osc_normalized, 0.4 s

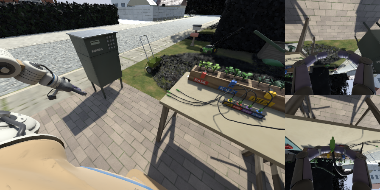R 432 -463 990, 61 -1 -79, 3 100 1, 8, tips 0 -13 130, 0 12 131. L 307 565 991, 57 3 -82, 7 99 8, 25, tips 0 21 130, 0 -20 130. Base. Head 29 42. Camera 94 40 1360, 65 35 -67, 48 -88 0

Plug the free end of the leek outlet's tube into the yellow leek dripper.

[-0.105, -0.488, 0.226, 0.001, -0.008, -0.060, 1.00, 0.000, 0.000, 0.000, 0.000, 0.000, 0.000, -0.001, -0.002, 0.001, 0.000, 0.000, 0.000, 0.61, 0.000, 0.000, 0.000, 0.000, 0.000, 0.000, 0.000, 0.000, 0.000, 0.000, 0.000]
